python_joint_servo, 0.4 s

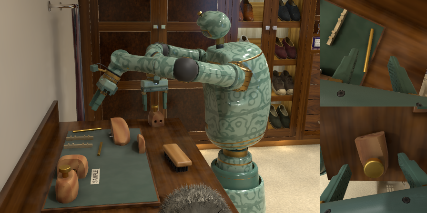R joints 117 -15 -94 69 -104 102 -52, 435 166 77, -3 6 -100, 97 24 -1, 79. L joints 118 38 -101 83 -131 86 36, 693 256 116, 54 12 -83, 22 -98 0, 50. Torso joints 238. Base. Camera 599 1671 499, -12 -96 -27, -99 12 1
right.servo_j([2.035, -0.267, -1.632, 1.208, -1.824, 1.784, -0.911])
right.gripper.move(0.079)
left.servo_j([2.063, 0.655, -1.769, 1.441, -2.293, 1.500, 0.627])
left.gripper.move(0.050)
torso.move(0.238)
base.move(0.000, 0.000, 0.000)

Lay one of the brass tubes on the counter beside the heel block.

right.servo_j([1.854, -0.071, -1.513, 1.422, -1.850, 1.560, -0.787])
right.gripper.move(0.078)
